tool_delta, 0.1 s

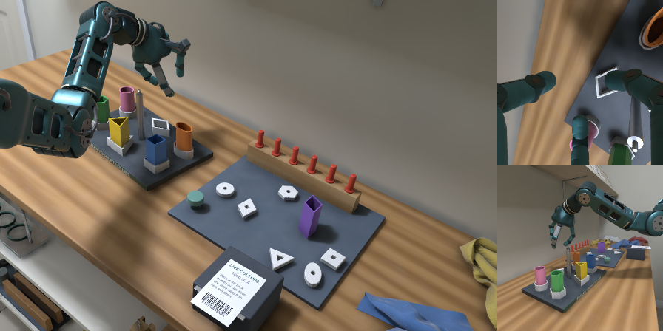R -146 541 1021, 30 91 30, -68 42 -60, 57, tips 0 -36 152, 32 18 153, -32 18 153. Base. Camera 711, 6 61 79, 100 -10 0

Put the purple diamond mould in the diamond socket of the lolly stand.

R565496507493506510501t500500500i500500500m500500500 B500500500
